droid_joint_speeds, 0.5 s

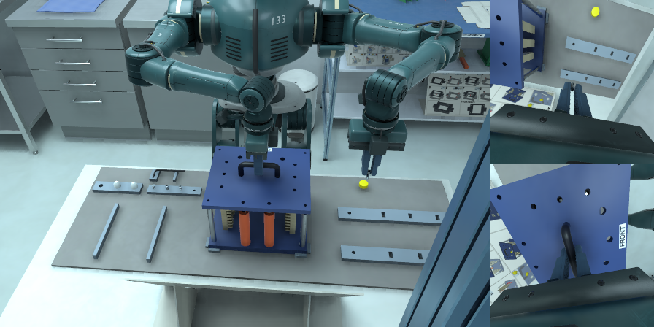R joints 97 7 -92 77 -83 90 -19, 477 31 204, 0 0 -100, -100 1 0, 14. L joints 105 48 -97 85 -81 95 37, 517 282 248, 0 0 -100, 1 100 0, 9. Torso joints 446. Base. Camera 1233 100 901, -74 -10 -67, -10 99 -4

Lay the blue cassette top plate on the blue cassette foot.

[-0.04, 0.00, -0.03, 0.02, -0.03, -0.04, 0.01, 0.99, 0.00, 0.00, 0.00, 0.00, 0.00, 0.00, 0.00, 1.00, 0.000, 0.000, 0.000, 0.000]
